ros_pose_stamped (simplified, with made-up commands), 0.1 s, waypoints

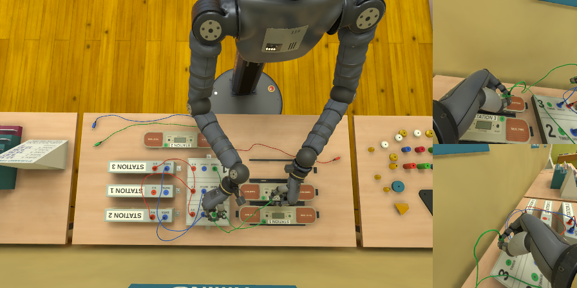R 673 -263 215, 71 1 -71, 8 -99 7, 0, tips 17 36 124, 16 58 126, 7 45 63, -10 43 56, -22 42 51. L 626 -26 192, 23 -67 -71, -96 -26 -8, 0, tips 15 -36 124, 16 -57 126, 6 -45 62, -10 -43 56, -22 -42 51. Base. Camera 549 -246 1261, -15 1 -99, 8 100 0
right_pose: {position: {x: 0.6731, y: -0.2629, z: 0.2154}, orientation: {x: 0.922, y: 0.052, z: 0.382, w: 0.017}}
right_gripper: {position: 0.0000}
right_thumb: {thumb_x: 0.0170, thumb_y: 0.0365, thumb_z: 0.1243}
right_index: {index_x: 0.0157, index_y: 0.0577, index_z: 0.1261}
right_middle: {middle_x: 0.0065, middle_y: 0.0450, middle_z: 0.0628}
right_ring: {ring_x: -0.0098, ring_y: 0.0429, ring_z: 0.0558}
right_little: {little_x: -0.0219, little_y: 0.0419, little_z: 0.0506}
left_pose: {position: {x: 0.6256, y: -0.0259, z: 0.1916}, orientation: {x: 0.724, y: -0.574, z: 0.324, w: 0.204}}
left_gripper: {position: 0.0000}
left_thumb: {thumb_x: 0.0152, thumb_y: -0.0361, thumb_z: 0.1242}
left_index: {index_x: 0.0157, index_y: -0.0573, index_z: 0.1261}
left_middle: {middle_x: 0.0064, middle_y: -0.0449, middle_z: 0.0621}
left_ring: {ring_x: -0.0100, ring_y: -0.0433, ring_z: 0.0556}
left_little: {little_x: -0.0217, little_y: -0.0418, little_z: 0.0506}
base: {forward: 0.0000, left: 0.0000, turn_left: 0.000}

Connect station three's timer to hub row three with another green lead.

right_pose: {position: {x: 0.6723, y: -0.2629, z: 0.1913}, orientation: {x: 0.923, y: 0.054, z: 0.382, w: 0.018}}
right_thumb: {thumb_x: 0.0172, thumb_y: 0.0504, thumb_z: 0.1194}
right_index: {index_x: 0.0187, index_y: 0.0418, index_z: 0.1200}
right_middle: {middle_x: 0.0065, middle_y: 0.0451, middle_z: 0.0628}
right_ring: {ring_x: -0.0099, ring_y: 0.0432, ring_z: 0.0556}
right_little: {little_x: -0.0215, little_y: 0.0418, little_z: 0.0512}
left_pose: {position: {x: 0.6246, y: -0.0268, z: 0.1694}, orientation: {x: 0.724, y: -0.574, z: 0.324, w: 0.204}}
left_thumb: {thumb_x: 0.0162, thumb_y: -0.0499, thumb_z: 0.1194}
left_index: {index_x: 0.0179, index_y: -0.0428, index_z: 0.1209}
left_middle: {middle_x: 0.0064, middle_y: -0.0450, middle_z: 0.0621}
left_ring: {ring_x: -0.0102, ring_y: -0.0436, ring_z: 0.0554}
left_little: {little_x: -0.0213, little_y: -0.0418, little_z: 0.0506}
